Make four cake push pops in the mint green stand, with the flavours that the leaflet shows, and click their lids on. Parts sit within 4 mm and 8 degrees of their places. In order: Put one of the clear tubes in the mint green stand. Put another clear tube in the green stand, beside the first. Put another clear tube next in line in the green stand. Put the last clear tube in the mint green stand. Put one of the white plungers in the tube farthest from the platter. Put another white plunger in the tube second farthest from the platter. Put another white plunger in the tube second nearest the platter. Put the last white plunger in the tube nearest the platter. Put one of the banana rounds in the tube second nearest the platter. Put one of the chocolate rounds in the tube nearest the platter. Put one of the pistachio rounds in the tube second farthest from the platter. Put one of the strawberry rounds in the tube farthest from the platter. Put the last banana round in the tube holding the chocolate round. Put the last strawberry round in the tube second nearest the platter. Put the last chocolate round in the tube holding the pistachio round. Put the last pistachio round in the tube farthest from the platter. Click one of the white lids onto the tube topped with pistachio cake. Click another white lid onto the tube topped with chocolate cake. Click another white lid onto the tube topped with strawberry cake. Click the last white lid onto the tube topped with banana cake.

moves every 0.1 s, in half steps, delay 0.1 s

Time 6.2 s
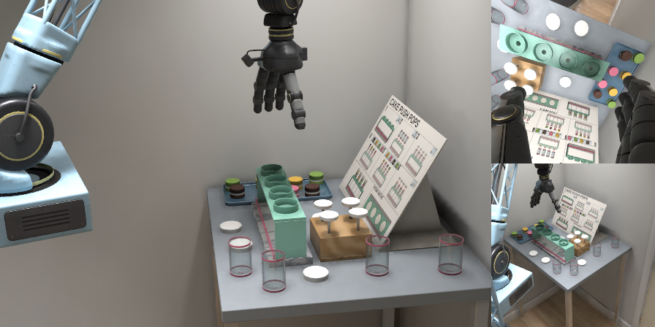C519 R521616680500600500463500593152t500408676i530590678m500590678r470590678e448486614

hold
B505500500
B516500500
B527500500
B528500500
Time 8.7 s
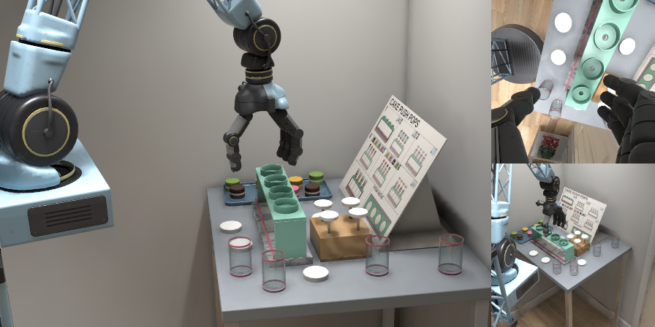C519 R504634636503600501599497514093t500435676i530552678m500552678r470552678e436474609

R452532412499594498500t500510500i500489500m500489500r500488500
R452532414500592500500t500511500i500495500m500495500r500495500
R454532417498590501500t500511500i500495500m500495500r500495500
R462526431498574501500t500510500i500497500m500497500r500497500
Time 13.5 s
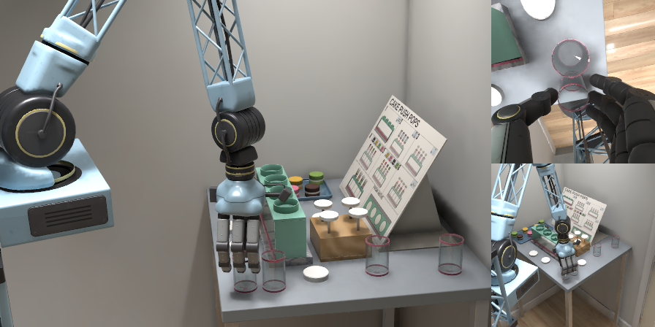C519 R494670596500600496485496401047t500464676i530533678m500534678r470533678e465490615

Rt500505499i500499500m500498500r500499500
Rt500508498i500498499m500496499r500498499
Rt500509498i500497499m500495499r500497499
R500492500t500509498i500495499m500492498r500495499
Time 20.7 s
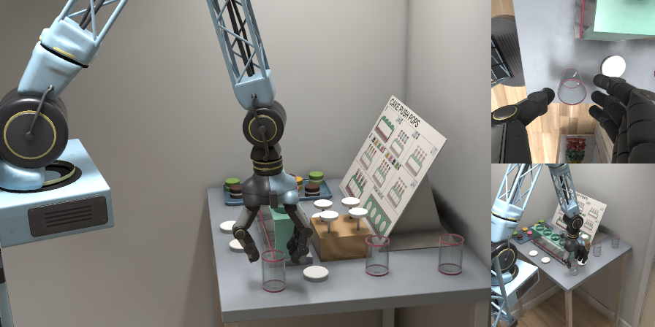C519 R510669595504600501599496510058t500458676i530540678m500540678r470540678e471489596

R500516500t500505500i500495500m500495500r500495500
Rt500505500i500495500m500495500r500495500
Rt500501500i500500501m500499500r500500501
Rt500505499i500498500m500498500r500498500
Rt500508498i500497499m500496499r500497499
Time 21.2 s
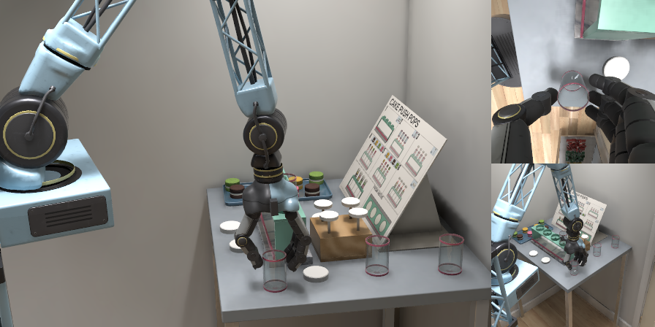C519 R510671595504600500599496510047t500464676i530534678m500534678r470534678e473491596

Rt500510498i500495499m500495499r500495499
Rm500494499
R500492500t500508498i500496499m500491498r500496499
R500478500m500489498
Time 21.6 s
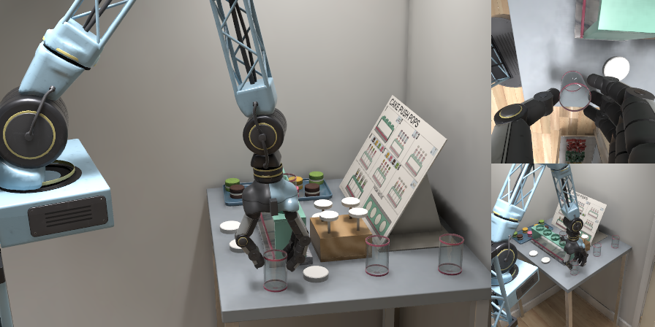C519 R510671595504600500599496510044t500468675i530530677m500536678r470530677e473490596

R498454501i500498500r500498500
R497430499t500506499m500491498
R491416510t500505499m500492498
R479412533498496501500t500504499i500501500m500492499r500501500
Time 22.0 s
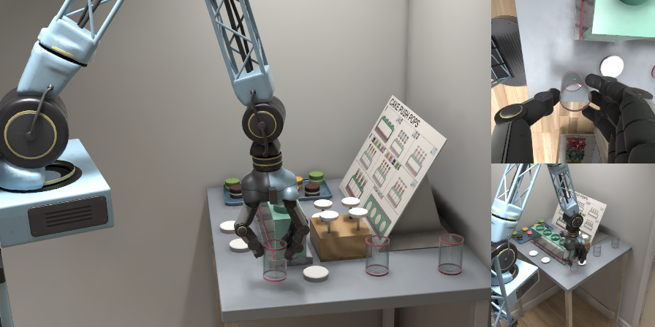C519 R510658595504600501599496510044t500468675i530527677m500536678r470527677e461482596

R465416561m500493499e397450524
R454420585496494502500t500503499e399454508
R451426599494494501500t500503500e411462495
R459434607491496499500i500501500m500491498r500501500e430472493
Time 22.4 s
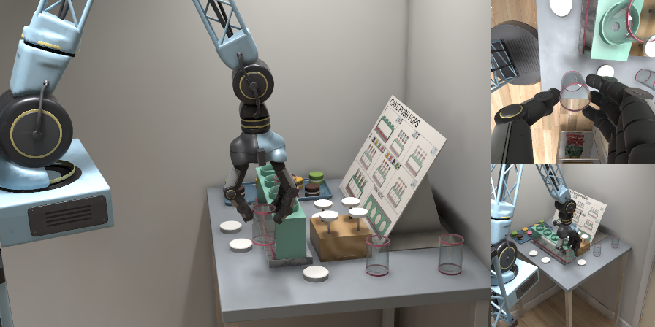C519 R503644608504600499599496513045t500467675i530528677m500536679r470528677e441473598

R472446614489498500500e457486505
R489460618487500499500e482500525
R510472615485504500500e508512549
R531484613482506499500
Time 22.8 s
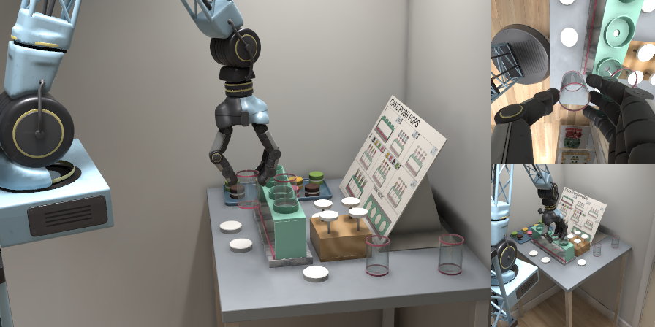C519 R498633633505599490599496514045t500466676i530529677m500534678r470529677e435472602

R554496607484506498500
R573506595488504498500
R575508574493502499500
R562508550
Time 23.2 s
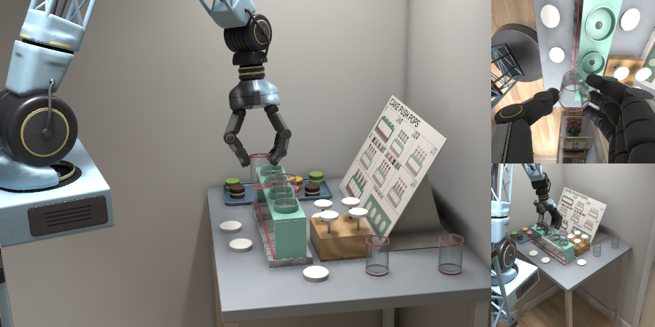C519 R511633652505598480599497511045t500466676i530529677m500534678r470529677e445480617

R542506528
R520502511
R505500502500500500500
hold
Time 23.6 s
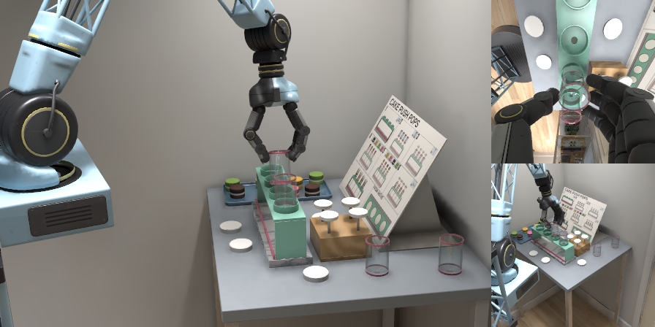C519 R517634656505598480599497511045t500466676i530529677m500534678r470529677e449482620

hold
R499508498501500497500
R497514499
R496518500501498497500
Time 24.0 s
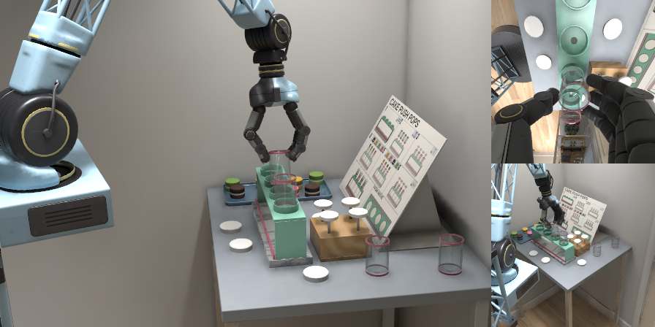C519 R516635656506598480599496511045t500466676i530529677m500534678r470529677e449483621

R498516501
R500512500
R501510502
R501508502504500500500
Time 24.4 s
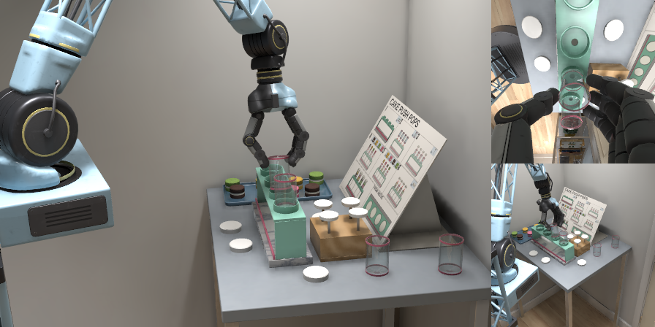C519 R516638656507598480599495512045t500466676i530529677m500534678r470529677e450484622

R499508498509500501500
R501508491513500501500
R501508487518500501500
R502508484520500502500
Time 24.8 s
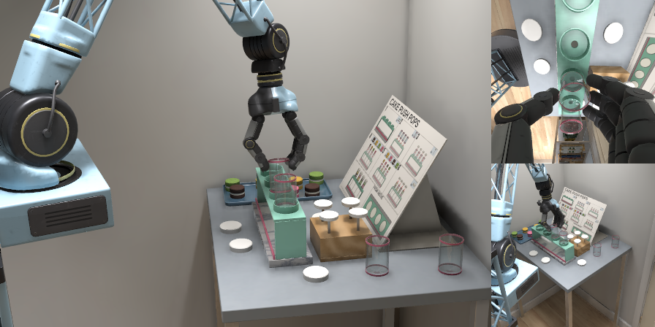C519 R516639656507599486599495512045t500466676i530529677m500534678r470529677e451483618

R501508482520502502500t500504499m500495499
R503508486516502502500t500501500m500498500
R502506488512500502500t500499500m500501500
R500502496507500501500i500501500r500501500
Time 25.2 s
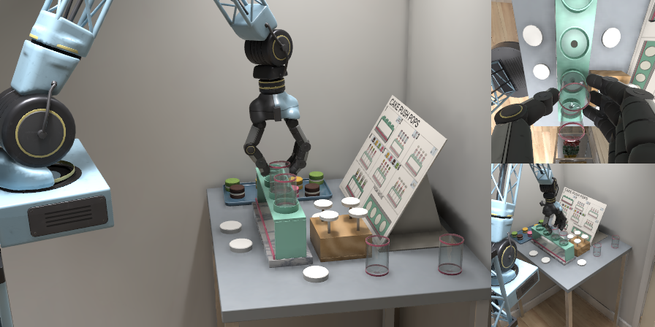C519 R517641653506600498599495510046t500466676i530529677m500535678r470529677e454482611

Rt500499500i500502500m500501500r500502500
R500500500t500499500m500501500
Rt500496500i500504500m500503500r500504500
Rt500493500i500507501m500506500r500507501
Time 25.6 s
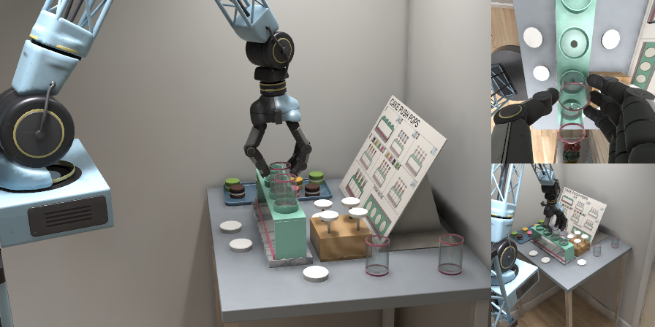C519 R517641653505600500599495510048t500465676i530531677m500537678r470531677e454481610

Rt500494500i500507501m500504500r500507501
Rm500502500
Rt500499500m500499500r500503500
R500494500t500498500i500503500m500501500r500503500
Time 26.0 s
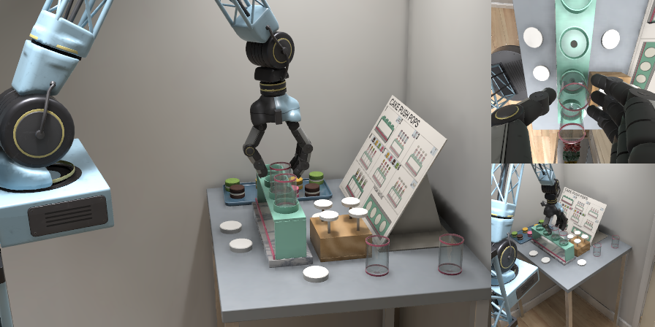C519 R517641653505600500599495510058t500459676i530538678m500541678r470538678e454481610

R500480500t500497500i500504500r500503500
R500456500i500503500r500503500
R499432498
R509430492r500501500
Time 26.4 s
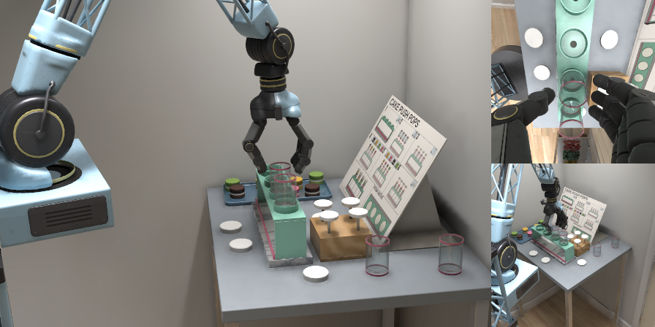C519 R517635653505600501599495510061t500457676i530541678m500541678r470541678e449478607

R526446480501498502500
R552474465
R576498448499500503500
R590520436
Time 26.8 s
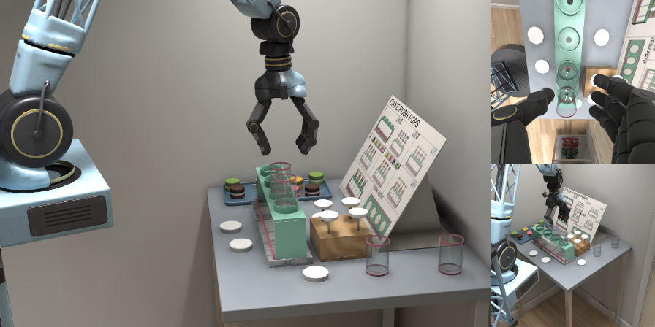C519 R523626648505600501599495511061t500456676i530541678m500541678r470541678e450478603

R596534429
R596548424
R593558421500500500500
R588570421e587552469
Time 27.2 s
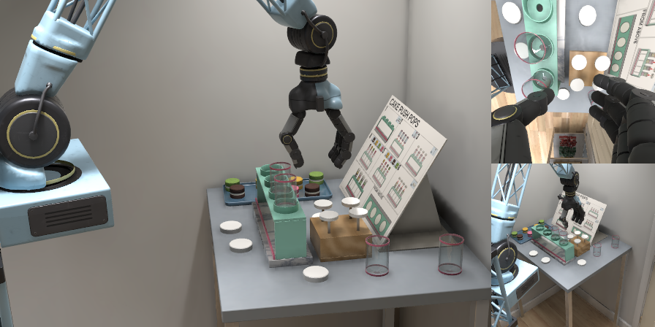C519 R544635632503600500599497510062t500456676i530541678m500541678r470541678e465485600

R585578418e586556468
R578582419
R573582421
R559572436
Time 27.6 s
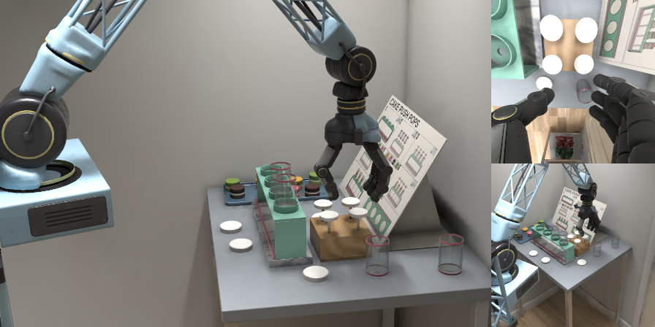C519 R561651616503600500599497510062t500456676i530541678m500541678r470541678e482498593

R544554451
R527532471
hold
R501502497
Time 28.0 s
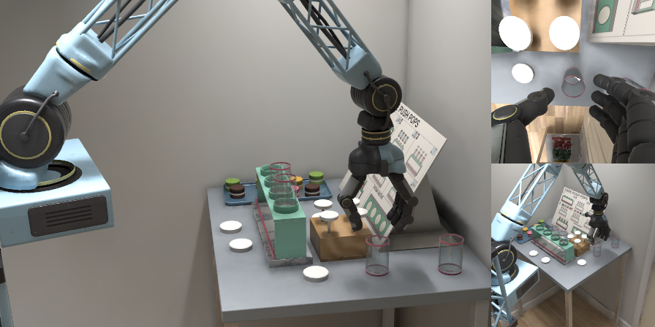C519 R567659609503600501599497510062t500456676i530541678m500541678r470541678e489504590

hold
hold
R500514500
R500530500
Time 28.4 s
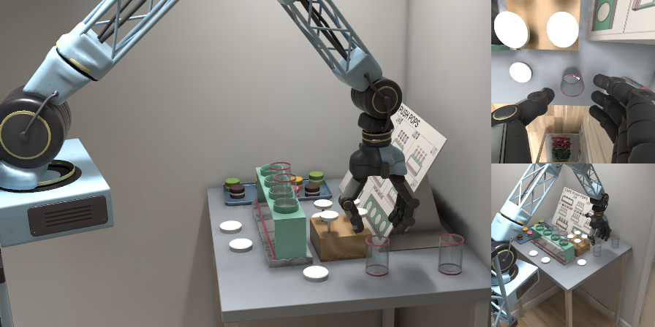C519 R567660608504600500599496510062t500456676i530541678m500541678r470541678e489504590

R500546500
R502548499t500502500i500498500m500498500r500498500
R500540500t500506500i500495500m500494500r500495500
R500530500t500509500i500491500m500491500r500491500
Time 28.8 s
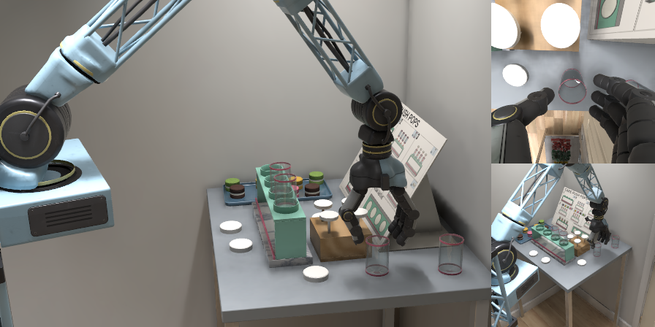C519 R567669608503600500599497510058t500458676i530539678m500540678r470540678e494509591

Rt500506500i500495500m500494500r500495500
R500506500t500506500i500495500m500494500r500495500
R500500500t500503500i500499500m500498500r500499500
Rt500506498i500497499m500497499r500498499
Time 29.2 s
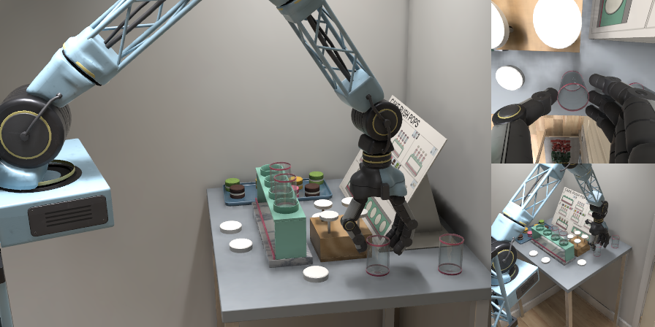C519 R567671608504600500599496510046t500464676i530533678m500534679r470533678e495510592

Rt500509497i500496499m500495498r500497499
Rt500509497m500494498r500496499
Rt500509498i500496499m500491498r500496499
R500492500t500507499r500497500
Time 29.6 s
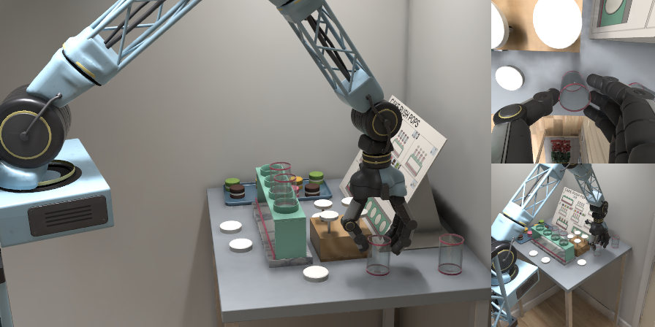C519 R567671608504600500599496510044t500467675i530529677m500535678r470529677e494510592

R500478500i500498500m500489498
R500454500t500507499r500498500
R497430499
R492410508m500491499
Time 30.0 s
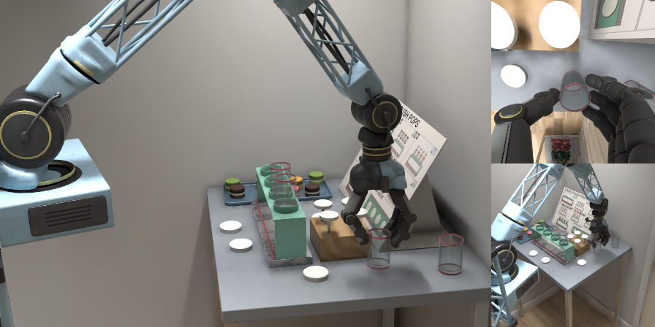C519 R567663608504600500599496510044t500467676i530528677m500535678r470528677e490505591

R479400522498498501500t500505499r500501500
R464400544498494501500t500504499i500501500m500492498
R451404564496494502500t500503499m500492498
R444418583494494501500t500502500r500501501
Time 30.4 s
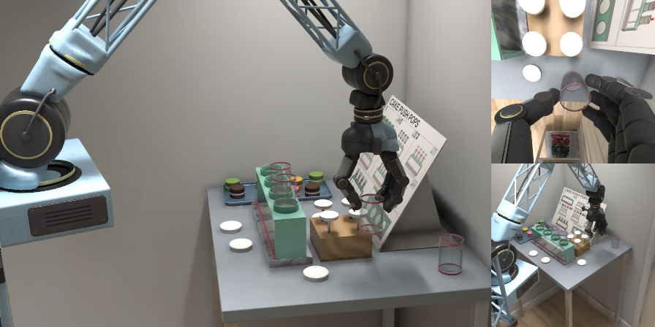C519 R561643616504600500599496513045t500467676i530528677m500535678r470528677e477493593

R443436600491494499500i500501501m500493499
R438458615489496500500t500504499m500491498
R438472624489496500500t500505499
R437484627488498498500i500499500m500493499e467496571
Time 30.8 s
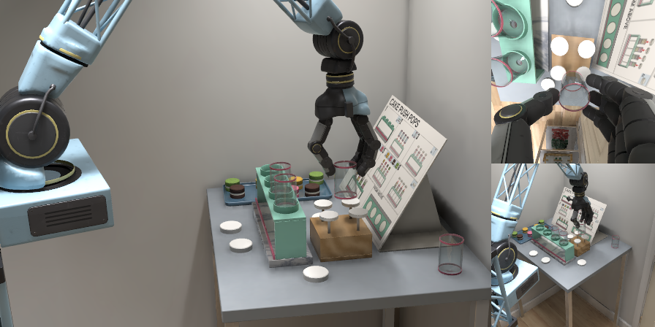C519 R547633641505600492598496517045t500466676i530529678m500534678r470529678e466487606

R435492628488498498500
R428498622488500498500t500504499
R421500616487502499500i500501500
R412502600488504498500t500503499m500494499
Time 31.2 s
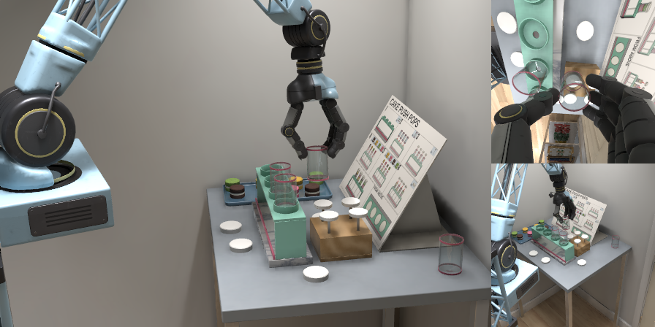C519 R535632662506599485599496517045t500466676i530529678m500535679r470529678e459488620

R405506584491506499500r500501500
R410508558494508501500
R427506538m500493499
R454504520500506500500t500505499i500499499m500492498r500500499
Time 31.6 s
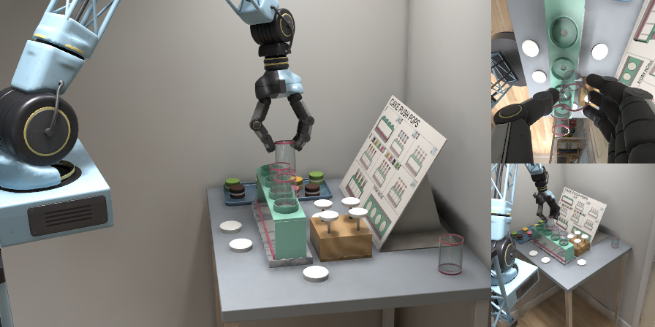C519 R516633675506598480599496513045t500466676i530529678m500534679r470530678e451487629

R479500507r500499499
Rt500506499r500499500
Rr500499500
Rt500507498i500499500m500492498
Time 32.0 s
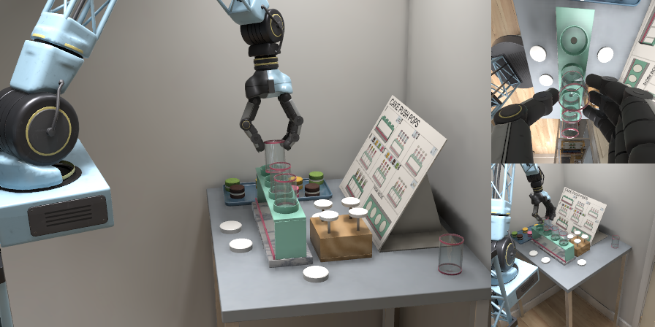C519 R514633676506598480599496511045t500466676i530528677m500534678r470529677e450487629

R500502500t500507499
R498510501498500501500t500506499
R498516501497500499500
R498518501t500505499i500501500m500492499
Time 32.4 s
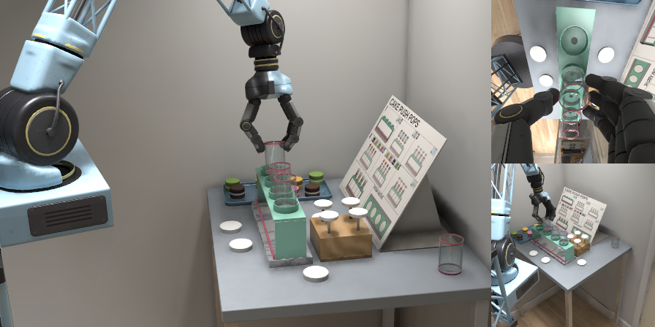C519 R514635676506598479599496511045t500466676i530527677m500535678r470529677e451488631

R500516500m500493499
R500514500t500504499
R501512502
R499508503504500500500r500501500
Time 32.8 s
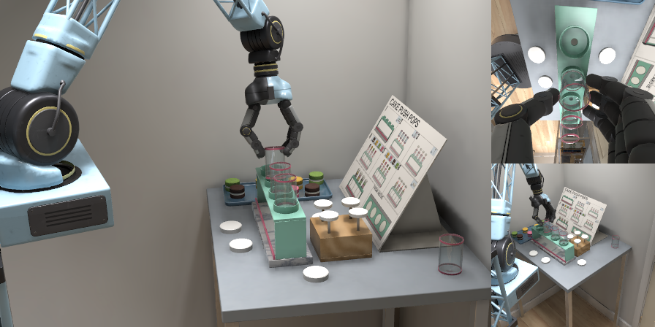C519 R514638677506598479599496511045t500466676i530528677m500535679r470529677e452489632

R499506498509500501500
R501506491513500501500
R501508487518498501500m500491498
R502508484520500502500
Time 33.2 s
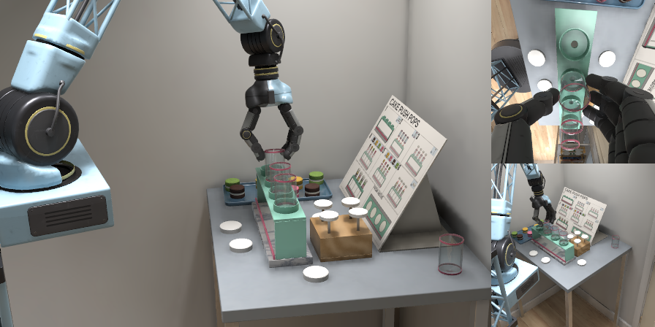C519 R514640676506599487599496511045t500466676i530528677m500535679r470529677e453488628

R501508482520500502500t500503499m500493499
R502506484516500502500t500501500m500498500
R502506488512500502500t500499500m500501500
R501504493507500501500i500501500m500501500r500501500
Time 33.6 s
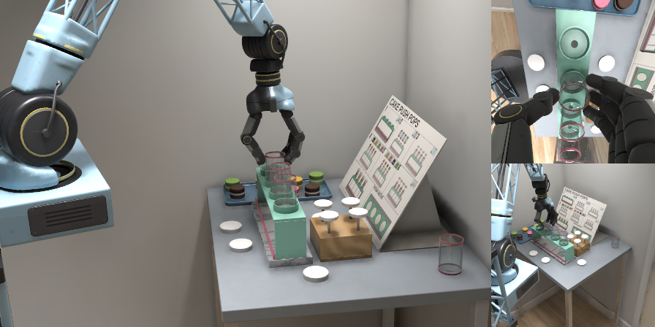C519 R514641673505600498599496511046t500465676i530528677m500535679r470529677e455486621

Rt500499500i500502500m500501500r500502500
R500500500t500499500m500501500
Rt500497500i500504500m500503500r500504500
Rt500494500i500508501m500506500r500507501
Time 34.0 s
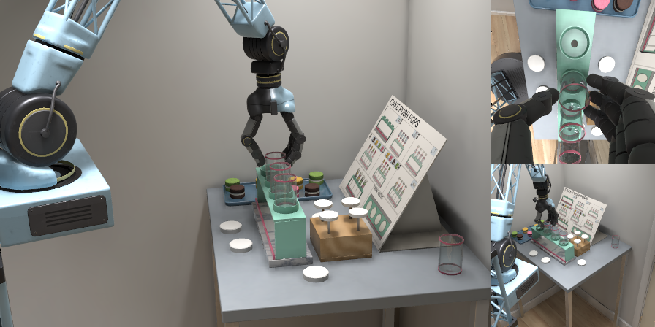C519 R515641673504600499599496511049t500464676i530531677m500537679r470532677e455485620

Rm500504500
Ri500506501m500502500r500505501
Ri500503500m500499499r500503500
R500492500t500497500i500503500m500500499r500503500
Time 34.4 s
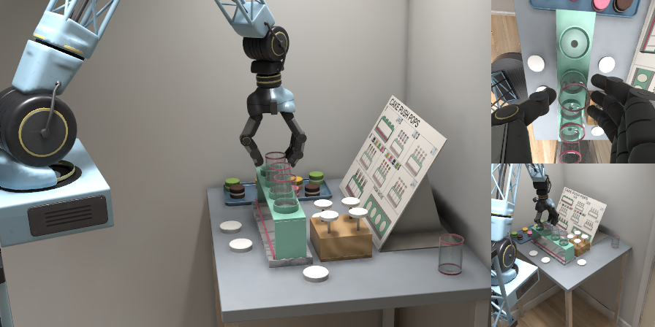C519 R515641673504600499599496511058t500459676i530538678m500540679r470538678e455485620

R500478500t500497500i500503500m500501500r500503500
R500456500i500503500m500502500
R499434498
R509430490
